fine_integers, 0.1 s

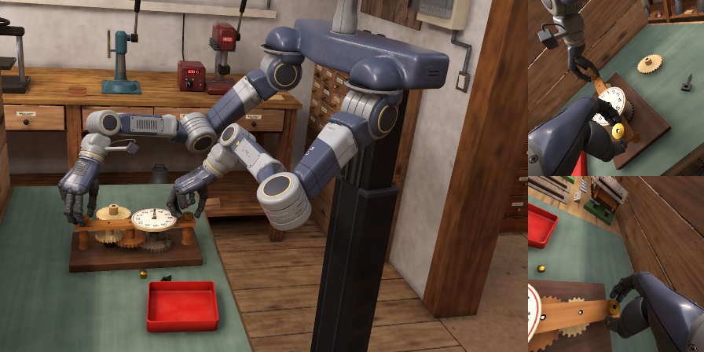R 654 -107 120, 0 0 -100, 71 70 0, 31, tips 15 23 124, 25 69 126, 7 70 125, -10 41 57, -22 41 52. L 403 -54 121, 0 1 -100, -95 33 0, 31, tips 15 -24 124, 23 -70 125, 6 -71 125, -10 -41 56, -22 -41 51. Base. Camera 870 1187 777, -44 -81 -38, -89 45 9
65440,-10699,12037,-12103,-28937,15,3112,1511,2342,12440,2457,6933,12570,675,6975,12495,-962,4114,5700,-2210,4144,5177,40293,-5363,12084,-18215,25554,92,3087,1490,-2436,12443,2339,-6974,12531,569,-7072,12549,-989,-4133,5630,-2162,-4141,5096,0,0,0

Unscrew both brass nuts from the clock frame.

65521,-10624,12030,-18245,-25597,86,3221,1534,2324,12447,2359,7062,12570,675,7073,12498,-963,4028,6259,-2159,4000,5624,40331,-5226,12077,-12328,28894,6,3134,1491,-2341,12443,2351,-6931,12534,567,-7026,12555,-989,-4033,6030,-2162,-4091,5346,-1,6,-1
